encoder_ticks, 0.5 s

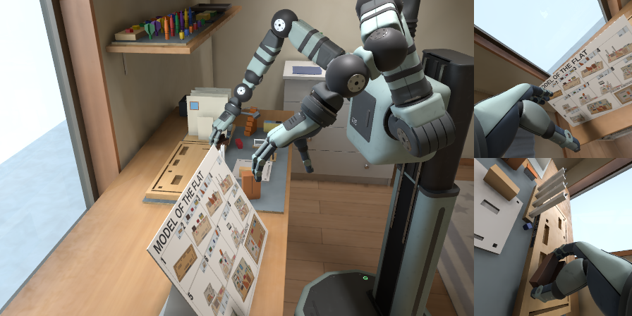R joints 134 28 -23 105 -33 -1 -76, 503 -363 838, 16 -16 -97, 74 67 1, 64, tips 13 2 105, 20 78 106, 5 78 105, -9 36 47. L joints 156 -15 -66 114 -64 -20 -7, 434 356 1105, 0 0 -100, -100 0 0, 81, tips 13 10 103, 18 -89 104, 3 -89 105, -11 -90 102. Torso joints 670. Base. Camera 588 978 1458, -10 -88 -46, -99 11 -1
3572,2371,1783,3238,1669,2031,1187,64,13,2,105,20,78,106,5,78,105,-9,36,47,3829,1875,1297,3343,1317,1823,1967,81,13,10,103,18,-89,104,3,-89,105,-11,-90,102,670,0,0,2048

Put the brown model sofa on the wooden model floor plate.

3424,2285,1942,3002,1649,1888,1230,49,13,12,105,19,74,106,5,72,105,-9,36,47,3829,1875,1297,3343,1316,1822,1967,81,13,10,103,18,-89,104,3,-89,105,-11,-90,102,670,0,0,2048
